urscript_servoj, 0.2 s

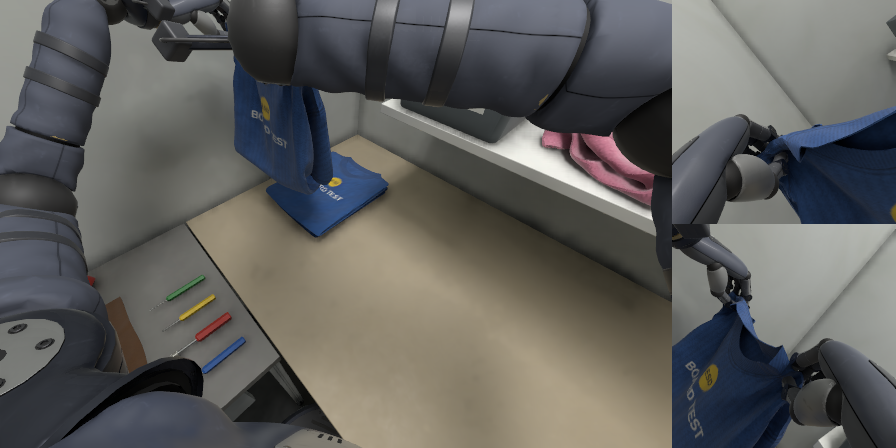R joints 115 -10 -87 84 44 -75 84, 527 251 443, 53 21 -82, 77 30 57, 0, tips 17 65 111, 24 75 129, 4 68 125, -13 72 122, -27 74 109. L joints 65 64 -24 85 80 -60 -7, 640 436 443, 54 -15 -83, -80 22 -56, 0, tips 19 -65 112, 24 -82 128, 3 -76 127, -13 -72 122, -28 -74 109. Torso joints 695. Base. Head 20 49. Camera 124 27 603, 62 23 -75, 34 -94 0
servoj([2.0036, -0.1827, -1.5147, 1.4674, 0.7633, -1.3126, 1.4627]) # right
rq_move(255) # right
set_thumb([0.017, 0.065, 0.111]) # right
set_index([0.024, 0.075, 0.129]) # right
set_middle([0.004, 0.068, 0.125]) # right
set_ring([-0.013, 0.072, 0.122]) # right
set_little([-0.027, 0.074, 0.109]) # right
servoj([1.1418, 1.1116, -0.4240, 1.4846, 1.3926, -1.0534, -0.1175]) # left
rq_move(255) # left
set_thumb([0.019, -0.065, 0.112]) # left
set_index([0.024, -0.082, 0.128]) # left
set_middle([0.003, -0.076, 0.127]) # left
set_ring([-0.013, -0.072, 0.122]) # left
set_little([-0.028, -0.074, 0.109]) # left
set_torso([0.695])
set_base([0.000, 0.000, 0.0000])
set_head([0.3511, 0.8515])

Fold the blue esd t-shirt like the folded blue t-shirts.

servoj([2.0114, -0.1780, -1.5096, 1.4863, 0.7640, -1.3260, 1.4707]) # right
set_thumb([0.020, 0.071, 0.108]) # right
set_index([0.022, 0.061, 0.127]) # right
servoj([1.1369, 1.1245, -0.4175, 1.5060, 1.3958, -1.0536, -0.1043]) # left
set_thumb([0.020, -0.074, 0.106]) # left
set_index([0.022, -0.068, 0.127]) # left
set_middle([0.004, -0.068, 0.125]) # left
set_ring([-0.013, -0.071, 0.122]) # left
set_little([-0.027, -0.074, 0.110]) # left
set_base([-0.013, 0.000, -0.0206])
set_head([0.3500, 0.8519])
